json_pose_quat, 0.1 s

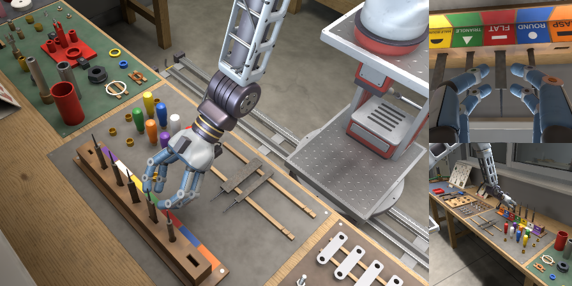R 886 -72 126, 75 -3 -66, 5 100 0, 31, tips 18 -24 147, 18 23 146, -18 23 146, -18 -23 147. Camera 1086 286 786, -44 -45 -78, -72 69 0
{"arm": {"position": [0.886, -0.072, 0.126], "rotation": [0.413, 0.021, 0.910, -0.010], "gripper": 0.031, "thumb": [0.018, -0.024, 0.147], "index": [0.018, 0.023, 0.146], "middle": [-0.018, 0.023, 0.146], "ring": [-0.018, -0.023, 0.147]}}

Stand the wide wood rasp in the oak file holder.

{"arm": {"position": [0.845, -0.066, 0.136], "rotation": [0.316, 0.019, 0.949, -0.014], "gripper": 0.034, "index": [0.018, 0.025, 0.146], "middle": [-0.018, 0.025, 0.146], "ring": [-0.018, -0.024, 0.147]}}
